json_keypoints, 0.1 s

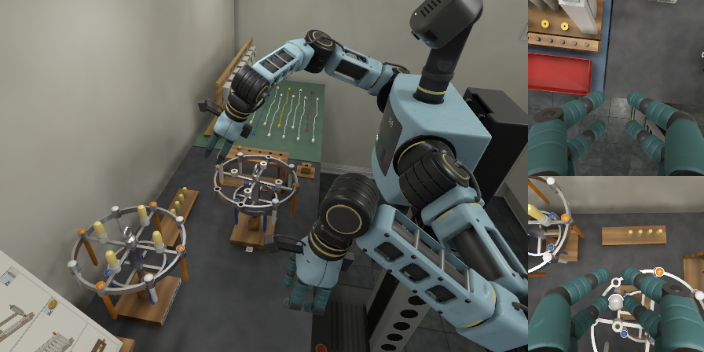R 555 77 366, 42 0 -91, 0 -100 0, 12, tips 19 -14 131, 19 14 131, -19 15 131, -19 -16 131. L 299 440 351, 20 1 -98, 10 -100 1, 23, tips 18 19 131, 19 -19 131, -19 -19 131, -19 20 131. Base. Camera 328 766 854, 10 -78 -61, -99 -17 4
{"right": {"points": [504.5, 76.8, 474.9, 554.8, 92.9, 366.0, 554.7, 61.0, 365.9], "thumb": [18.6, -14.1, 131.1], "index": [18.6, 14.0, 131.0], "middle": [-18.6, 15.3, 131.0], "ring": [-18.6, -15.8, 131.3]}, "left": {"points": [275.7, 438.9, 468.8, 301.5, 418.9, 351.4, 297.3, 461.3, 351.0], "thumb": [18.3, 19.4, 130.8], "index": [18.6, -19.4, 130.5], "middle": [-18.6, -19.3, 130.6], "ring": [-18.6, 19.6, 130.7]}, "base": [0.0, 0.0, 0.000]}

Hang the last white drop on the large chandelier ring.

{"right": {"points": [518.8, 77.9, 469.5, 569.3, 94.4, 360.7, 569.2, 62.1, 360.6], "thumb": [18.6, -14.3, 131.2], "index": [18.6, 14.3, 131.2], "middle": [-18.6, 5.7, 127.3], "ring": [-18.6, -5.7, 128.1]}, "left": {"points": [275.9, 438.7, 468.8, 301.8, 418.5, 351.4, 297.6, 461.4, 351.0], "thumb": [18.2, 19.6, 130.8], "index": [18.6, -19.3, 130.6], "middle": [-18.6, -19.6, 130.3], "ring": [-18.6, 19.7, 130.6]}}
